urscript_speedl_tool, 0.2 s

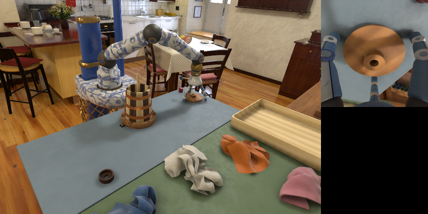R 235 581 1194, 1 100 0, 79 0 62, 142, tips 0 -82 147, 71 41 147, -71 41 147. Base. Camera 598, 2 49 87, 100 -4 0

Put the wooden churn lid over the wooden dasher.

speedl(in_tool([0.000, 0.000, 0.000, 0.00, 0.00, 0.00]), a=5)
rq_move(2)
set_thumb([0.000, 0.010, -0.005])
set_index([-0.020, -0.011, 0.004])
set_middle([0.019, -0.010, 0.004])
set_base([0.000, 0.000, 0.00])
